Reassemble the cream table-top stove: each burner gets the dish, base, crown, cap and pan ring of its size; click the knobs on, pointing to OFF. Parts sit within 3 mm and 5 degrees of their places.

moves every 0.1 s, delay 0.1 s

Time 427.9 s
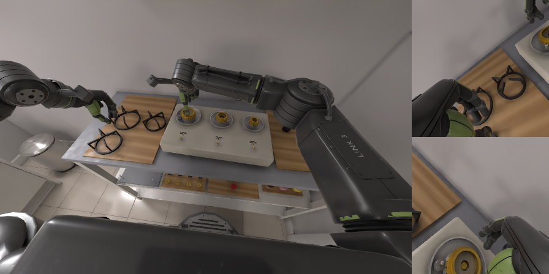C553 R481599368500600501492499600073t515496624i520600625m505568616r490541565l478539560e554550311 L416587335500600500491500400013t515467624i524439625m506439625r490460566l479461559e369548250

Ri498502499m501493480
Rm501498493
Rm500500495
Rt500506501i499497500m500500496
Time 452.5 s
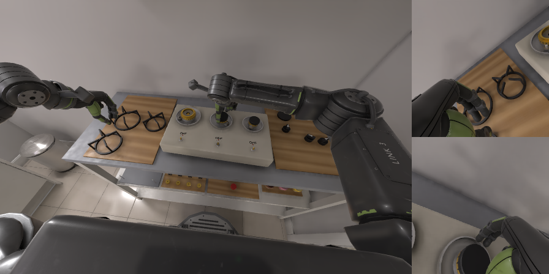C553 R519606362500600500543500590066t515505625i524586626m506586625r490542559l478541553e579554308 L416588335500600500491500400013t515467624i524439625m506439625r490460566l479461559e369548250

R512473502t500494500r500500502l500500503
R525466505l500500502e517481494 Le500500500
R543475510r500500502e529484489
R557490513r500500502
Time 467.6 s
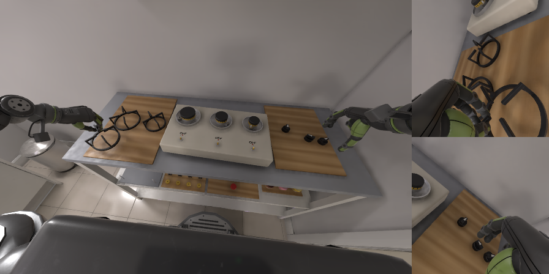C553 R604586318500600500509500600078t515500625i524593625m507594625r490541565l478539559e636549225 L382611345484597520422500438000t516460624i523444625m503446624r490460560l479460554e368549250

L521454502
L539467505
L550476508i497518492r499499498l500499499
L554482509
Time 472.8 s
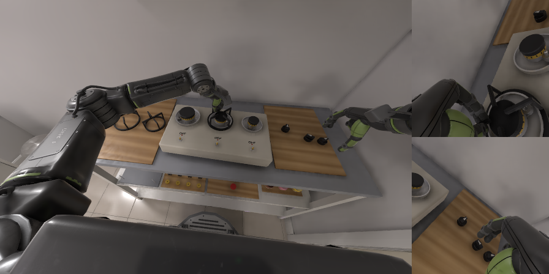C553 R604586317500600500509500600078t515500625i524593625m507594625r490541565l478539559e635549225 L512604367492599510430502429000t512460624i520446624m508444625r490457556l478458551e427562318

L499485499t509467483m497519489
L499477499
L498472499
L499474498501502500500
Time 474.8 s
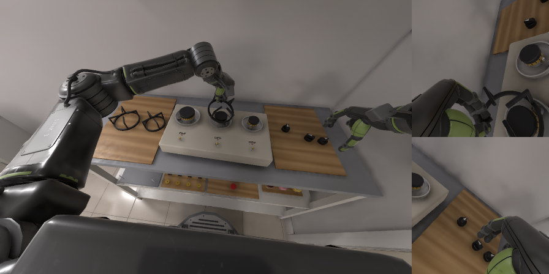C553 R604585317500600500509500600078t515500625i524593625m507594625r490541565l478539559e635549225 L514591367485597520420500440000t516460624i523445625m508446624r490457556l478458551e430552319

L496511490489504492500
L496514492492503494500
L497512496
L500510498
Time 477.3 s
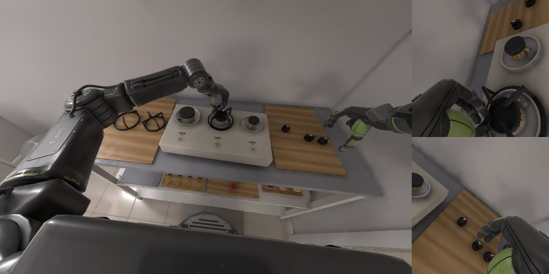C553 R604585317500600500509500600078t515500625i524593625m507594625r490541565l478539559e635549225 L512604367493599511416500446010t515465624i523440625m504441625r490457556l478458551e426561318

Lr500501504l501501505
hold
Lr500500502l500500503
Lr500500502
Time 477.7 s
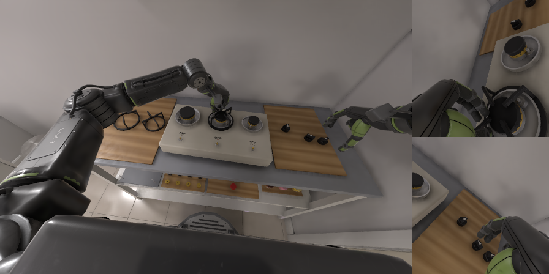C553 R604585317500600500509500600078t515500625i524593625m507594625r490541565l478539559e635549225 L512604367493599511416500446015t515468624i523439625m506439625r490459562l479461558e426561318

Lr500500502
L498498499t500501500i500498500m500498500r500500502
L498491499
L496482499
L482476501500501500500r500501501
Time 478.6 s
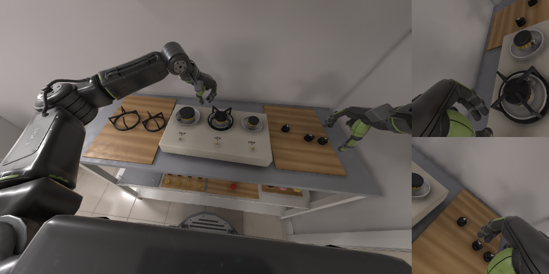C553 R604586317500600500509500600078t515500625i524593625m507594625r490541565l478539559e635549225 L496594369492599512415500447017t515469624i523437625m506437625r490460566l479461559e416556315

L435503508501502501500e460502476
L436506508501502501500e465503476
L436506508501501501500
L435507508501501501500
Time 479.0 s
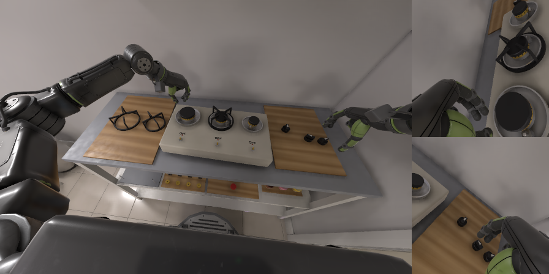C553 R604586317500600500509500600078t515500625i524593625m507594625r490541565l478539559e635549225 L468596372492599515413500450017t515469624i523437625m506437625r490460566l479461559e399558305

L435507508502502501500
L435508508502502501500
L436509508
L436509508501501501500e487499485
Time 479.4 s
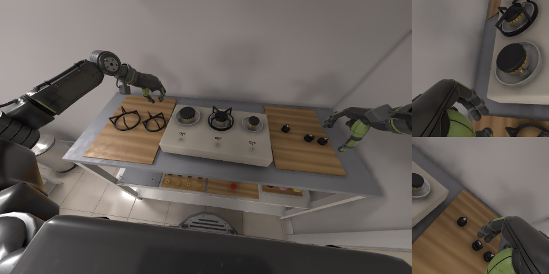C553 R604586317500600500509500600078t515500625i524593625m507594625r490541565l478539559e635549225 L441599376491598518412501452017t515469624i523437625m506437625r490460566l479461559e388560294

L436509508502502501500
L436509508502502502500
L437510507502502502500
L441510507502502501500
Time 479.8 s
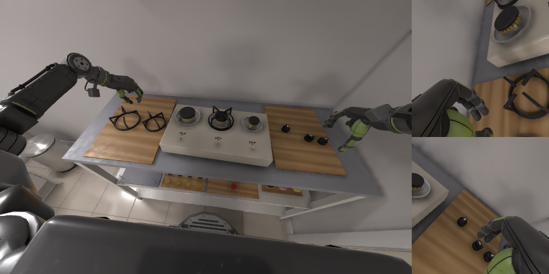C553 R604586318500600500509500600078t515500625i524593625m507594625r490541565l478539559e635549225 L413604380490597520411500454017t515469624i523437625m506437625r490460566l479461559e384560289

L446509506
L460507504501501501500
L476503502
L490500501
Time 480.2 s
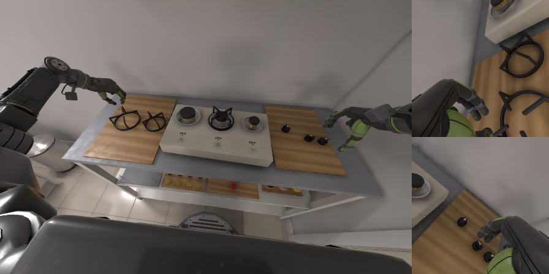C553 R604586318500600500509500600078t515500625i524593625m507594625r490541565l478539559e636549225 L392608382490597522410501455017t515469624i523437625m506437625r490460566l479461559e385561290

hold
hold
hold
hold
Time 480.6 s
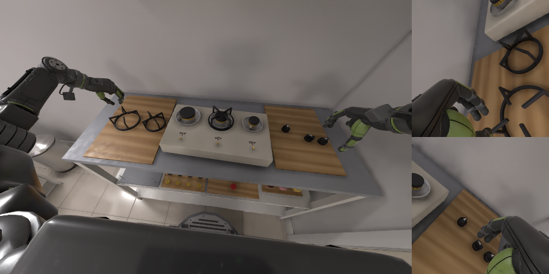C553 R604586317500600500509500600078t515500625i524593625m507594625r490541565l478539559e635549225 L391608382489597522410500455017t515469624i523437625m506437625r490460566l479461559e386561292

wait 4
L501506500500501500500
L502514501
L502518501500501500500
L502517500e503505502
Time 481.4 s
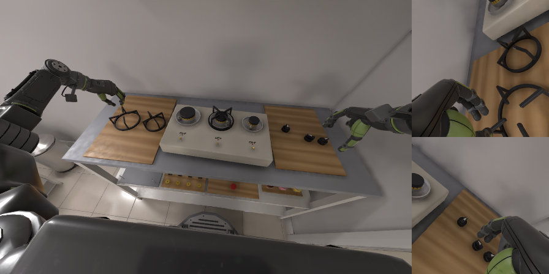C553 R604586318500600500509500600078t515500625i524593625m507594625r490541565l478539559e635549225 L391611383489597522410500456017t515469624i523437625m506437625r490460566l479461559e387563292

L501515499e502503501
L500513499
L500511499
L500508499t500495500i500504500m500504500
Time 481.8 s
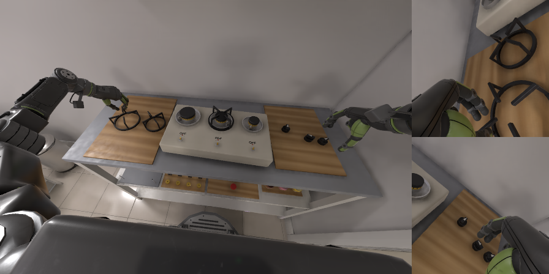C553 R604586317500600500509500600078t515500625i524593625m507594625r490541565l478539559e635549225 L391618383489597522410500457017t515469624i523437625m506437625r490460566l479461559e388565293

L501504499
L501501499t500495500i500504500m500505500
Lt499495500i500504500m500505500
L500499499t499496500i500504500m500505500
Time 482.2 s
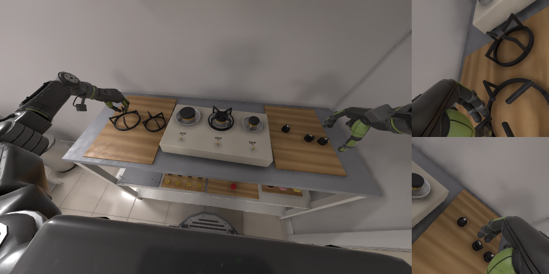C553 R604586317500600500509500600078t515500625i524593625m507594625r490541565l478539559e635549225 L391621383489597522410500457009t516465624i523440625m506441625r490460566l479461559e389566293

Lt500495500i500504500m500505500
Lt500500499i500505500m500500499
Lt500497499i500501500m500502499
Lt501484494i499506497m499508496r500499499l500500499
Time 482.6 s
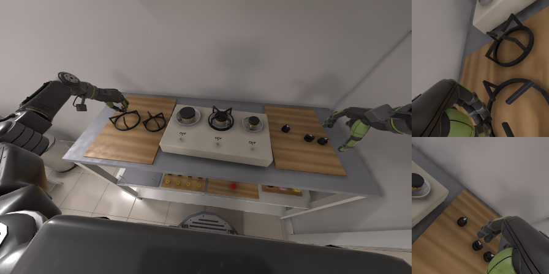C553 R604586317500600500509500600078t515500625i524593625m507594625r490541565l478539559e635549225 L391621383489597522410500457004t515463625i524444626m506444625r490460566l479461559e389566293

Lt503471488i497512495m499514494r500500497l501500497
Lt505463481i496517492m499517491
L500498499t505465481m499517490r500500497
L500493499m499518490r500500497l501499498
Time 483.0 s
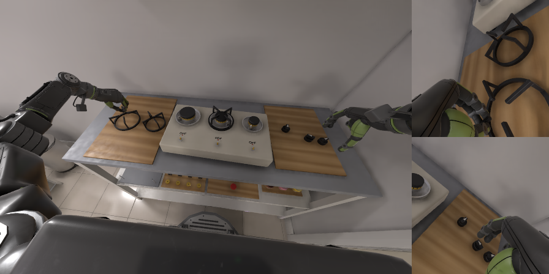C553 R604586317500600500509500600078t515500625i524593625m507594625r490541565l478539559e636549225 L391621383489597522410500457000t514460624i522445625m505445625r490460563l479461557e389566293

L501486499r500500497l501499498
L501473499t505466482i499518492r500500497l500500498
L501461499r500500497l500500498
L506451498500499500500
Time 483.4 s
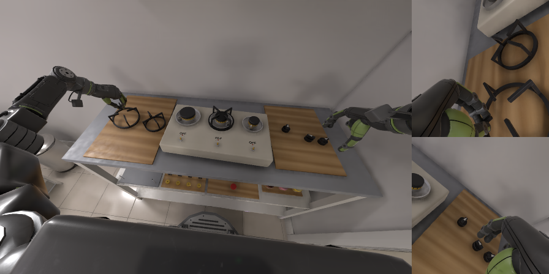C553 R604586317500600500509500600078t515500625i524593625m507594625r490541565l478539559e636549225 L392614383489597522410500457000t517460624i527445625m507446625r491460560l479460554e388564292

L513447496500497500500t503465481i492514493r500499498l500499498
L524448495500497500500e493481495
L533454494500497500500e495483497
L541461493500497500500t506465481r499499499l500499499e497488497
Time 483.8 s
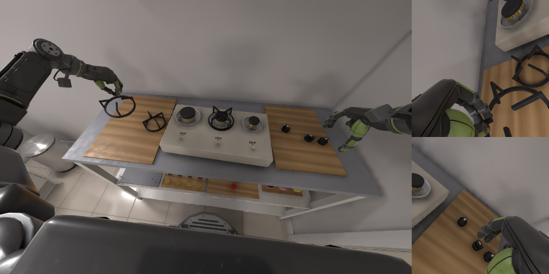C553 R604586317500600500509500600078t515500625i524593625m507594625r490541565l478539559e636549225 L399593382488597522411500454000t514460624i527447625m507445625r491459558l479460552e385557290

L546467493500497500500e500491500
L550474492500497500500e503493505
L552479492500497499500t506465481i494515493r500499499e505493507
L554484492499497499500
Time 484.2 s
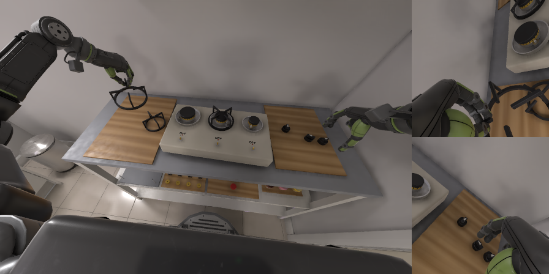C553 R604586317500600500509500600078t515500625i524593625m507594625r490541565l478539559e636549225 L419580380487597522414500450000t515460624i526446625m507445625r490459557l478459551e384552290

L555487492500497499500
L555492491500497500500
L555495491500496500500
L556499491499497499500t507465481i493516492r500499499e518497519
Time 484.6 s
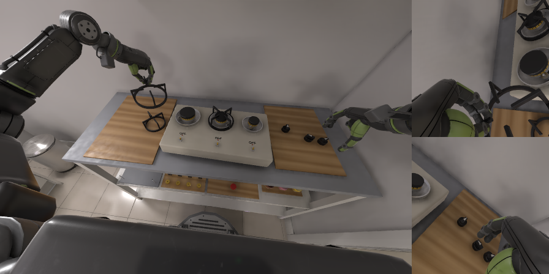C553 R604586317500600500509500600078t515500625i524593625m507594625r490541565l478539559e635549225 L443576377486597521416500446000t515460624i527447625m507445625r490458556l478459551e388551295

L556502491500497499500e520496519
L554507491500497500500
L549514492500497500500
L534523494500498499500
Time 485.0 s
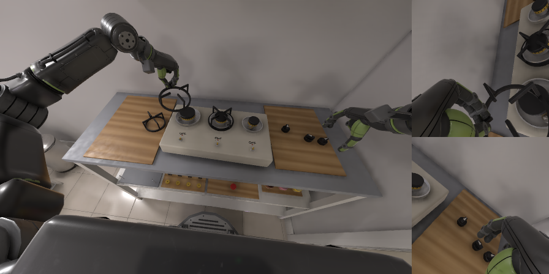C553 R604586317500600500509500600078t515500625i524593625m507594625r490541565l478539559e635549225 L466579374485597520419500442000t517460624i523445625m507447625r490457556l478459551e396550303

L518528496500498499500m498515492
L506524497
L500515498
L498506499
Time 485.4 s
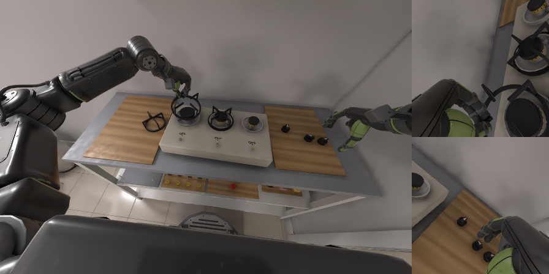C553 R604586317500600500509500600078t515500625i524593625m507594625r490541565l478539559e635549224 L474590372485597520420500440000t517460624i523444625m506447625r490457556l478459551e401554306

hold
hold
hold
Lt503465481m499514492
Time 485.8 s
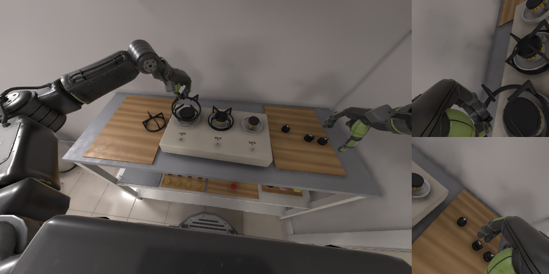C553 R604586317500600500509500600078t515500625i524593625m507594625r490541565l478539559e635549224 L474591372485597520420500440000t517460624i523444625m506447625r490457556l478459551e400555306

L498498499
hold
hold
L499498499
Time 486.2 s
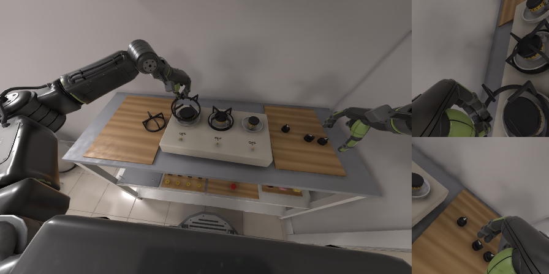C553 R604586317500600500509500600078t515500625i524593625m507594625r490541565l478539559e635549224 L474591373485597520420500440000t516460624i523444625m506447625r490457556l478459551e400555306

hold
hold
L500507498495508496500
L501515497490515492500
L500516497492511493500
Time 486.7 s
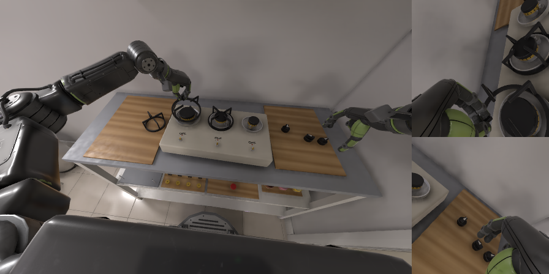C553 R604586317500600500509500600078t515500625i524593625m507594625r490541565l478539559e635549225 L474594372490598516416500446000t516460624i523444625m506447625r490457556l478459551e400556306

L500513498
L500510499
L499508499t502465481m499513493
L498506500e500501500
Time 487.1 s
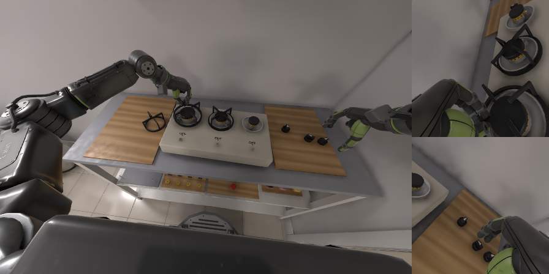C553 R604586317500600500509500600078t515500625i524593625m507594625r490541565l478539559e635549224 L474600372495599512412501452000t516460624i523444625m505447625r490457556l478459551e400560305

L497506502
L497507503i497519491m504514492
L497506502
L497503501
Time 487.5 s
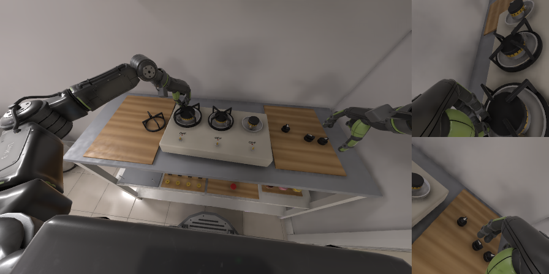C553 R604586317500600500509500600078t515500625i524593625m507594625r490541565l478539559e635549225 L474603373495599511412501452000t514460624i518444625m503446625r490457556l478459551e400561305

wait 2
Lt502466482
L500499499t501474488i503517492m500511494
Lt500491497i501505498m500504498
Lt500501500i499499500m500499500
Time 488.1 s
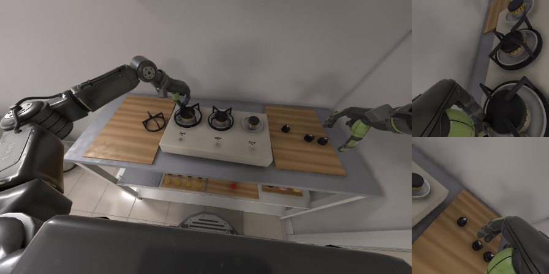C553 R604586317500600500509500600078t515500625i524593625m507594625r490541565l478539559e635549225 L473604373495599511412501452000t515460624i517445625m505446625r490457556l478459551e400562305

Lt500503500i498497500m500497500
Lt500504500i498495500m500495500
Lt500506500i501494501m501494500r500502504l500501502
Li505497501r500501504l500502505
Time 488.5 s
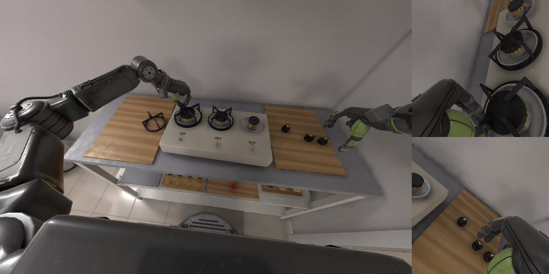C553 R604586317500600500509500600078t515500625i524593625m507594625r490541565l478539559e635549225 L473604373495599512412501452006t515464625i516442625m504443625r490457556l478459551e400562305

Li506499501r500502507l500501504
Li504500500m501499500
Li503500500r500500503l500500502
Lr500500502
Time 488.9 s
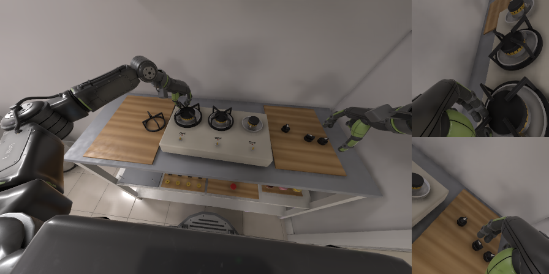C553 R604586317500600500509500600078t515500625i524593625m507594625r490541565l478539559e635549225 L473604373495599512412501452015t515468625i522439626m506439625r490459563l478460556e400562305

Lr500500502
Ll501500502
L499498499t500501500i500498500m500498500r500500502
L499491499
L497483499m500499500l500500501
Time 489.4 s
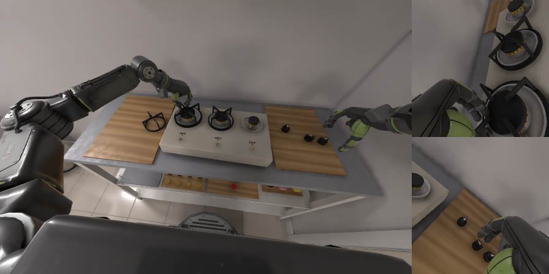C553 R604586317500600500509500600078t515500625i524593625m507594625r490541565l478539559e635549225 L473604373495599511412501452016t515469625i524438626m506437625r490459566l479460558e400562305

L486477500501498501500l500501501
L472476500502497501500
L456486501503495502500
L446500502503494503500e474497477
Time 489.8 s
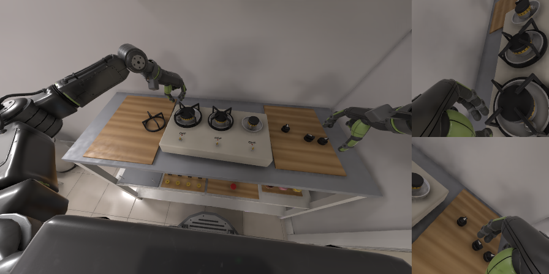C553 R604586317500600500509500600078t515500625i524593625m507594625r490541565l478539559e635549225 L465595374494599513414501449017t515469625i524437626m506437625r490459566l479461560e397558303

L442511503503493503500e475499476
L444517503503493502500e477503475
L448522502503493503500e480504476
L456522502503494503500
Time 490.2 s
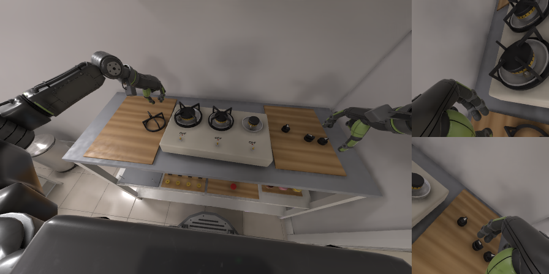C553 R604586317500600500509500600078t515500625i524593625m507594625r490541565l478539559e635549225 L441600375488598517420501440017t515469625i524437626m506437625r490459566l479461560e387558293

L470518501502496502500
L482513500501498501500
L492506500501499501500
hold
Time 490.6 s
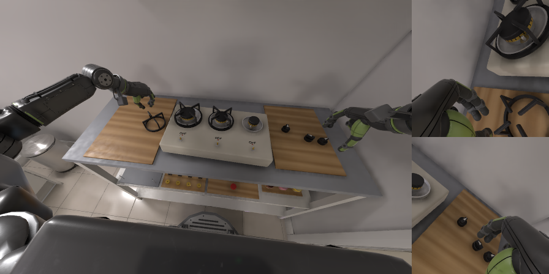C553 R604586318500600500509500600078t515500625i524593625m507594625r490541565l478539559e635549225 L430608376485597519423500436017t515469625i524437626m506437625r490459566l479461560e383560287

hold
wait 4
R500499499 L501498499
hold
L500499499
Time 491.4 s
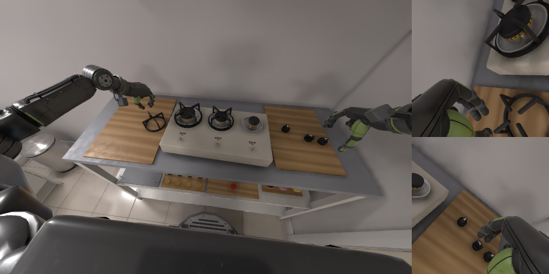C553 R604586318500600500509500600078t515500625i524593625m507594625r490541565l478539559e635549225 L430608376484597519423500436017t515469625i524437626m506437625r490459566l479461560e382560287

hold
L499501499
L499507498
L499514498
L499517499
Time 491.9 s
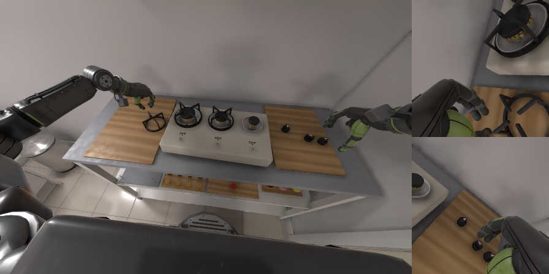C553 R604586318500600500509500600078t515500625i524593625m507594625r490541565l478539559e635549225 L430609376484597519423500436017t515469625i524437626m506437625r490459566l479461560e382560287

L499518499
L500516499
L500514499
L500510499
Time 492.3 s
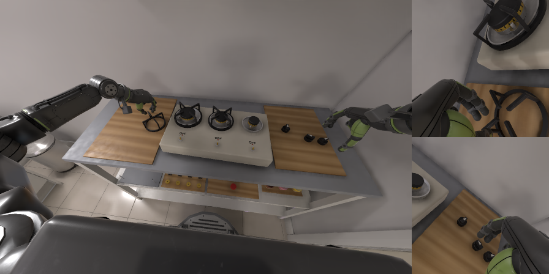C553 R604586318500600500509500600078t515500625i524593625m507594625r490541565l478539559e635549225 L429617376484597519423500436017t515469625i524437626m506437625r490459566l479461560e383563287

L500508499t500494500i500506500m500505500
L500505499
L499502499t500494500i500507500m500506500
Lt500494500i500507500m500506500
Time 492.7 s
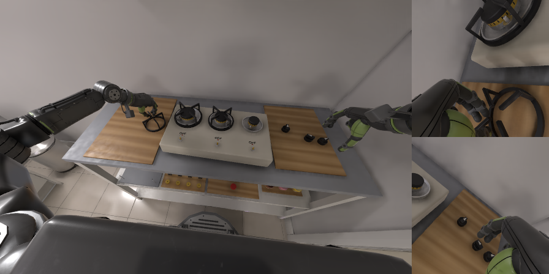C553 R604586318500600500509500600078t515500625i524593625m507594625r490541565l478539559e635549225 L430621376484597519423500436010t515465625i524441626m506440626r490459566l479461560e383564287

Lt500495500i500507500m500506500
Lt500497499i500503499m500501499
Lt501486494i498508496m500506496r500500498l500499499
Lt503472487i496514493m499512493r500500497l501500497
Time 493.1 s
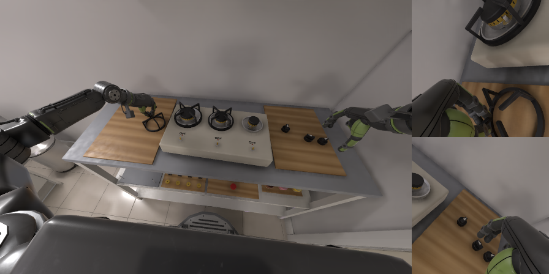C553 R604586318500600500509500600078t515500625i524593625m507594625r490541565l478539559e635549225 L429621376484597519423500436003t515463625i524445627m506444626r490459566l479461560e383564287

Lt505463480i495519490m499516491
Lt505465481r500500497l501500497
Lr500500497
L500497499l500500498
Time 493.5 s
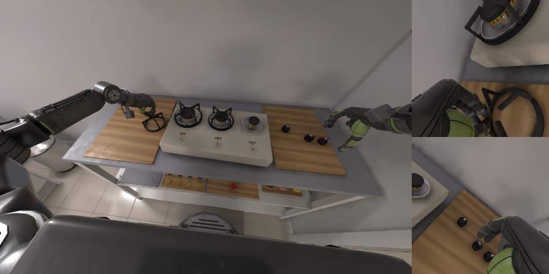C553 R604586318500600500509500600078t515500625i524593625m507594625r490541565l478539559e635549225 L429621375484597519423500436000t515461624i525446626m502446624r490460563l479461557e383565287

L500493499r500500497l500500498
L500486499
L500475499i493519491m504515492r500500497l500499498
L501464499
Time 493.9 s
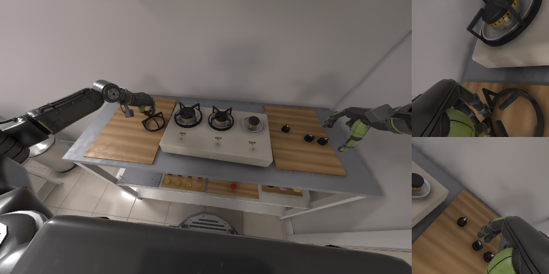C553 R604586317500600500509500600078t515500625i524593625m507594625r490541565l478539559e635549225 L429619375484597519423500436000t515461624i526446626m501446624r491460560l479461554e383564286

L504455498e499483503
L507448498t503466482i494520490m500515492r499499498l500499498
L511446497500501500500
L516447497
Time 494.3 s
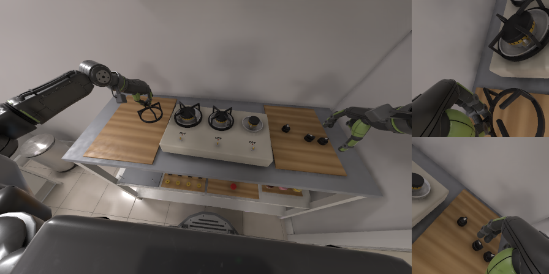C553 R604586317500600500509500600078t515500625i524593625m507594625r490541565l478539559e635549225 L431601375484597519423500436000t516460624i525445626m505446625r490460558l479460552e382557287

L522449496i496522489m504516491r500498499l500499499
L527452495
L532455494
L535457494499501500500m501514492
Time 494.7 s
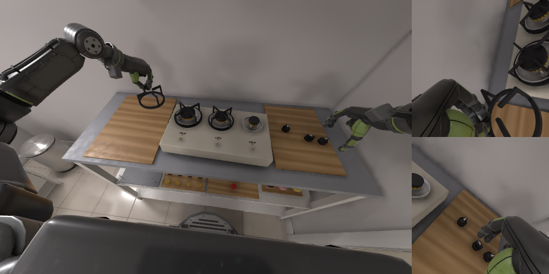C553 R604585318500600500509500600078t515500625i524593625m507594625r490541565l478539559e635549225 L440580374484597520423500437000t515460624i522445626m504446624r490458556l478458551e386551292

L538460494e521481521
Re500500501 L540463493e522480520
L543466493t502466482i497521490m497512494e525479519
L544470492
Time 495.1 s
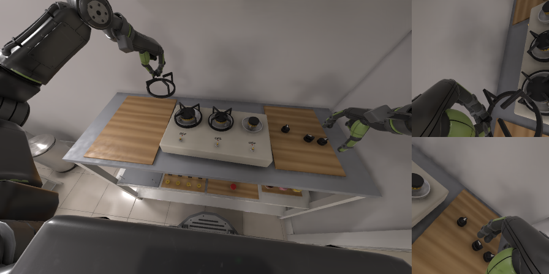C553 R604586317500600500509500600078t515500625i524593625m507594625r490541565l478539559e635549225 L456564372485597519422500437000t516460624i522446626m509446624r490457556l478458550e394544301

L546471492
L547475492501501499500i494519490m497515492
L549479492
L549482492i494518491m498518490
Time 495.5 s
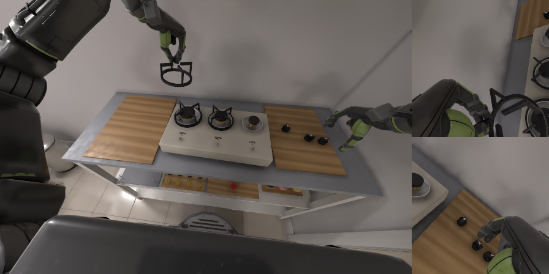C553 R604585317500600500509500600078t515500625i524593625m507594625r490541565l478539559e635549225 L476551370485597519422500438000t513460624i525448625m507444626r490457556l478458550e407536309

L551484492
L551488492500501500500t508466482i494517492m501519489e541484511
L552492491m499518490e542485509
L551495491e543489507
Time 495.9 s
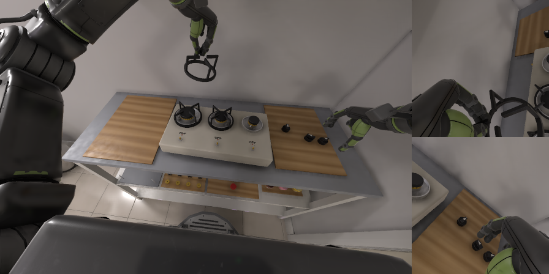C553 R604586317500600500509500600078t515500625i524593625m507594625r490541565l478539559e635549225 L498545367485597520421500439000t511460623i522447625m506444626r490457556l478458550e424529315

L551500491e543493505
L551506492t509466482i494518490m502519489e544497504
L550512492e543500502
L548519492
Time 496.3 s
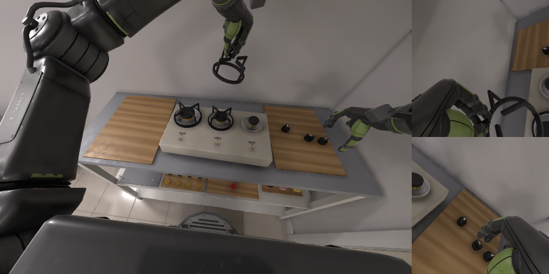C553 R604586317500600500509500600078t515500625i524593625m507594625r490541565l478539559e635549225 L521546364485597520421500439000t511460624i525448625m503444626r490457556l478458550e442526317

L543526493500501500500
L539532493t510466482i493518491m500518489
L531539494e525517501
L523544496e516512500
